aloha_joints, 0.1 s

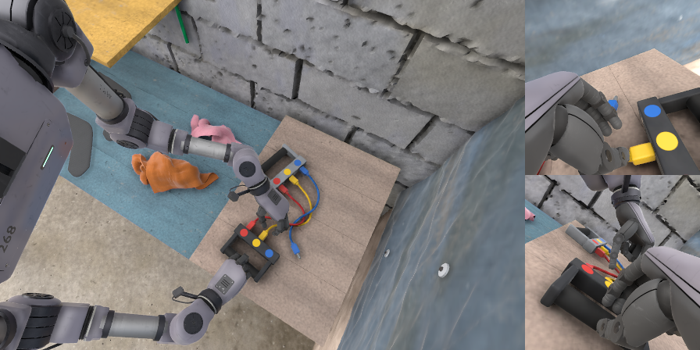R joints -16 -5 77 -110 52 74, 333 -3 43, 21 37 -91, 44 79 42, 16, tips 15 32 124, 22 63 125, 5 63 125, -11 40 66, -27 37 59. L joints -7 8 81 -127 48 140, 413 117 55, -5 -36 -93, -92 37 -9, 23, tips 15 -28 124, 22 -66 125, 5 -66 125, -11 -42 64, -27 -38 59. Torso joints 612. Base. Camera 433 -95 917, -7 40 -91, 99 14 -2
[-0.115, 0.139, 1.410, -2.221, 0.836, 2.438, 0.24, 0.015, -0.028, 0.124, 0.022, -0.066, 0.125, 0.005, -0.066, 0.125, -0.011, -0.042, 0.064, -0.027, -0.038, 0.059, -0.279, -0.095, 1.346, -1.923, 0.899, 1.291, 0.17, 0.015, 0.032, 0.124, 0.022, 0.063, 0.125, 0.005, 0.063, 0.125, -0.011, 0.040, 0.066, -0.027, 0.037, 0.059, 0.612, 0.000, 0.000, 0.000]

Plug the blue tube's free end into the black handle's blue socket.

[-0.074, 0.110, 1.413, -2.341, 0.762, 2.636, 0.25, 0.015, -0.026, 0.124, 0.022, -0.068, 0.125, 0.005, -0.068, 0.125, -0.012, -0.040, 0.066, -0.027, -0.038, 0.059, -0.222, -0.062, 1.312, -1.908, 0.911, 1.318, 0.17, 0.015, 0.031, 0.124, 0.022, 0.063, 0.125, 0.005, 0.063, 0.125, -0.012, 0.040, 0.066, -0.027, 0.037, 0.060, 0.613, 0.000, 0.000, 0.000]
